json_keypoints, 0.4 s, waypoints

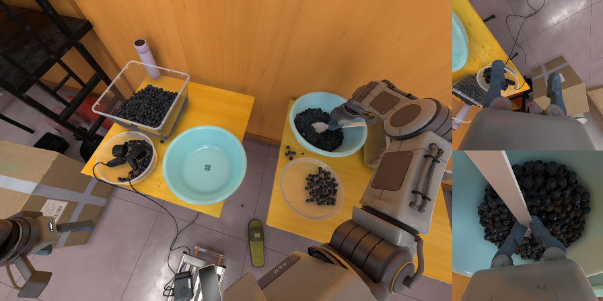R 306 -616 62, 3 3 -100, -76 65 -1, 2. L 370 270 264, 0 0 -100, 0 100 0, 72. Base. Head -32 66. Camera 211 -32 666, 35 -21 -91, -52 -85 0
{"right": {"points": [301.4, -620.0, 181.5, 314.0, -623.5, 61.7, 297.1, -609.1, 61.6]}, "left": {"points": [370.3, 269.7, 384.3, 370.2, 315.7, 264.3, 370.2, 223.7, 264.3]}, "base": [0.0, 0.0, 0.000], "head": [-0.551, 1.149]}

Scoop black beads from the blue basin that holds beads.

{"right": {"points": [306.3, -613.9, 170.2, 334.2, -597.7, 54.2, 318.7, -584.4, 54.1]}, "left": {"points": [370.6, 270.1, 384.5, 370.5, 316.1, 264.5, 370.5, 224.1, 264.5]}, "base": [0.1, 0.1, 0.000]}
